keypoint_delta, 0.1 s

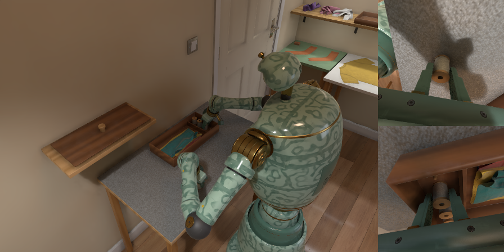R 69 1067 1317, -28 93 25, -67 0 -74, 29. L 20 1072 883, 22 95 22, -74 2 67, 29. Base. Camera 1106, -2 63 78, 100 3 0

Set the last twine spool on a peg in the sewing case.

R500501500509499512489499489 L500500500504501497496501503 B500500500
